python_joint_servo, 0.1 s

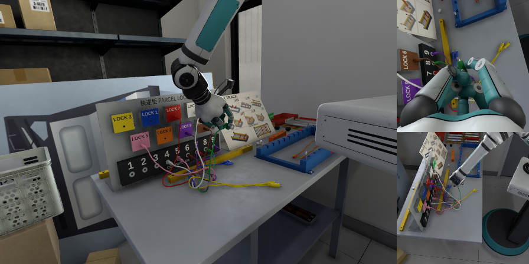R joints -46 39 101 -47 62 -56, 528 249 207, 35 -57 -75, -55 52 -65, 25, tips 0 16 122, 13 0 146, -15 -21 75, 12 -15 97, -11 -1 145. Torso joints 765. Base. Camera -130 504 386, 94 -23 -27, -26 -96 -7
arm.servo_j([-0.799, 0.682, 1.764, -0.824, 1.078, -0.976])
arm.gripper.move(0.025)
arm.move_thumb(0.000, 0.016, 0.122)
arm.move_index(0.013, 0.000, 0.146)
arm.move_middle(-0.015, -0.021, 0.075)
arm.move_ring(0.012, -0.015, 0.097)
arm.move_little(-0.011, -0.001, 0.145)
torso.move(0.765)
base.move(0.000, 0.000, 0.000)

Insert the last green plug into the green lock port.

arm.servo_j([-0.735, 0.611, 1.810, -0.842, 1.061, -1.013])
arm.gripper.move(0.032)
arm.move_thumb(0.000, 0.028, 0.103)
arm.move_index(0.003, 0.000, 0.141)
arm.move_middle(-0.013, -0.018, 0.090)
arm.move_ring(0.012, -0.017, 0.093)
arm.move_little(-0.002, -0.001, 0.141)
